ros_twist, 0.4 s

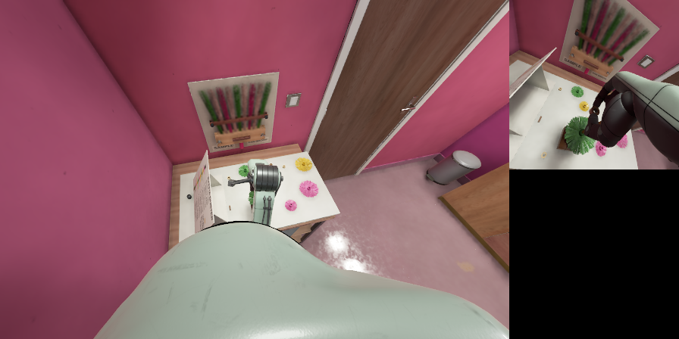R 464 -99 372, 2 9 -100, 97 -24 0, 7, tips 22 37 128, 24 72 131, 8 54 76, -14 51 67. Base. Head -14 55. Camera 100 -17 998, 56 -14 -82, -24 -97 0

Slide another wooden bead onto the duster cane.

twist: {linear: {x: -0.013, y: -0.094, z: 0.013}, angular: {x: -0.01, y: -0.01, z: -0.22}}
gripper: {position: 0.000}
thumb: {thumb_x: 0.000, thumb_y: 0.000, thumb_z: 0.000}
index: {index_x: 0.000, index_y: 0.000, index_z: 0.000}
middle: {middle_x: 0.000, middle_y: 0.000, middle_z: 0.000}
ring: {ring_x: 0.000, ring_y: 0.000, ring_z: 0.000}
cmd_vel: {linear: {x: 0.000, y: 0.000}, angular: {z: 0.000}}
head: {pan: 0.00, tilt: 0.00}
